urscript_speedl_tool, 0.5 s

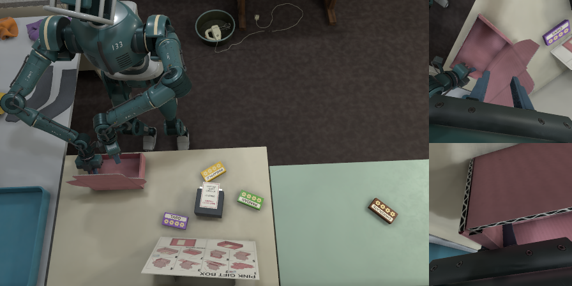R -653 1489 423, 1 84 -55, 100 0 2, 9. L -465 1231 437, -8 97 -24, 45 -18 -87, 40. Base. Camera 1512, -5 93 37, 100 5 0

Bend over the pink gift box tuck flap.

speedl(in_tool([0.000, 0.000, 0.000, 0.00, 0.00, 0.00]), a=5) # right
rq_move(255) # right
speedl(in_tool([-0.109, 0.071, -0.020, 0.17, 0.18, 0.64]), a=5) # left
rq_move(161) # left
set_base([0.000, 0.000, 0.000])
